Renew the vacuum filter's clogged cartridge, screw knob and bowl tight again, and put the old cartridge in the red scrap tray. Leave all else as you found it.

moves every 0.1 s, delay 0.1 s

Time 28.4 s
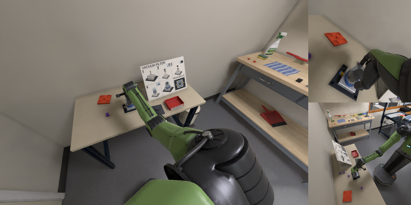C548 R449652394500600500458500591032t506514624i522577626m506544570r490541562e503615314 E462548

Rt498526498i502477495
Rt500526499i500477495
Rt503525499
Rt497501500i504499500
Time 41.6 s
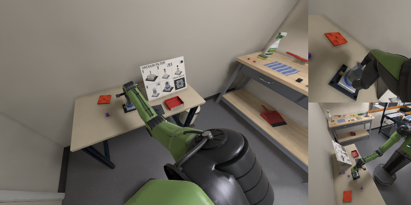C548 R449652394500600500458500591033t515513624i513578626m506544570r490541562e503615314 E462548

Rt494521497i506480496
Rt494522497i506479495
Rt495524497i506479495
Rt496525498i505478495
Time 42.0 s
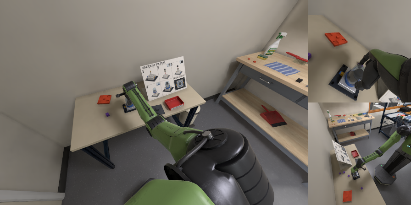C548 R449652394500600500458500591031t505515624i523576626m506544570r490541562e503615314 E462548

Rt498526498i503478495
Rt501526499i500477495
Rt503524499
Rt496500500i504499500
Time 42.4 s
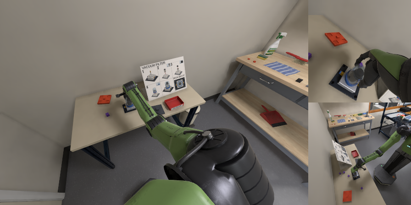C548 R449652394500600500458500591021t493522624i535571625m506544570r490541562e503615314 E462548

Rt496497499i503502500
Rt499495500i501504500
Rt507493500i493507500
Rt517491501i483509500
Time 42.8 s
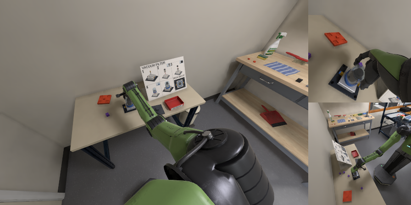C548 R449652394500600500458500591029t492516624i536576625m506544570r490541562e503615314 E462548

Rt523493500i478507500
Rt518497500i483502500
Rt510506499i493493500
Rt503516498i500483498
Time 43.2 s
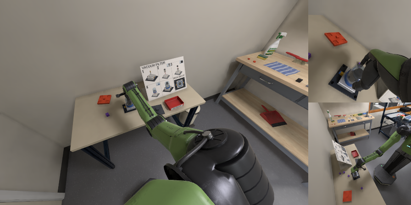C548 R449652394500600500458500591036t516511624i514580626m506544570r490541562e503615314 E462548

Rt501521497i502479497
Rt496520497i503480497
Rt495520497
Rt494520497i505480496
Rt494522497i506479495
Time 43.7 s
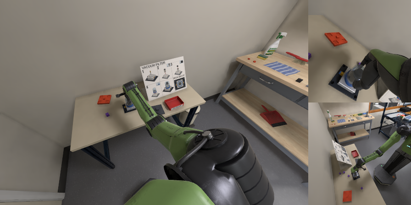C548 R449652394500600500458500591033t512513624i515578626m506544570r490541562e503615314 E462548

Rt495523497i507479495
Rt496525498i506478495
Rt497526498i503478495
Rt500526499i500477496
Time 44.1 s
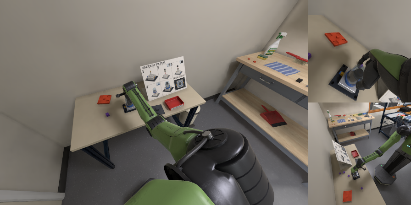C548 R449652394500600500458500591028t500517624i528575625m506544570r490541562e503615314 E462548

Rt502525499i497478495
Rt496501500i504498500
Rt497497500i504501500
Rt497496500i502503500
